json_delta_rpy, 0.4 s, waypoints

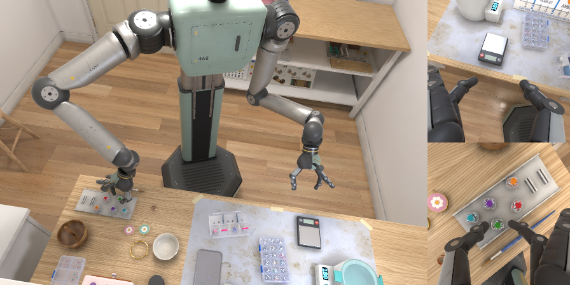R 362 -454 46, 14 -36 -92, -81 -58 10, 33, tips 0 -26 145, 23 102 129, 0 24 147, -23 102 129. L 521 299 148, 59 -11 -80, -17 -98 0, 75, tips 0 48 145, 23 -102 130, 0 -45 146, -23 -102 130. Base. Camera 910 -250 1159, -54 19 -82, 23 97 7

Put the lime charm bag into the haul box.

{"right": {"position": {"x": -0.1, "y": 4.1, "z": -3.2}, "thumb": {"thumb_x": 0.0, "thumb_y": -0.2, "thumb_z": 0.0}, "index": {"index_x": 0.0, "index_y": -0.1, "index_z": 0.1}, "middle": {"middle_x": 0.0, "middle_y": 0.1, "middle_z": -0.1}, "ring": {"ring_x": 0.0, "ring_y": -0.7, "ring_z": 0.7}}, "left": {"position": {"x": 0.2, "y": 0.1, "z": -0.1}, "rotation": {"roll": -0.1, "pitch": 0.0, "yaw": 0.0}, "thumb": {"thumb_x": 0.0, "thumb_y": -0.6, "thumb_z": 0.1}, "index": {"index_x": 0.0, "index_y": -1.5, "index_z": -1.5}, "middle": {"middle_x": 0.0, "middle_y": -0.1, "middle_z": -0.1}, "ring": {"ring_x": 0.0, "ring_y": -1.5, "ring_z": -1.5}}}
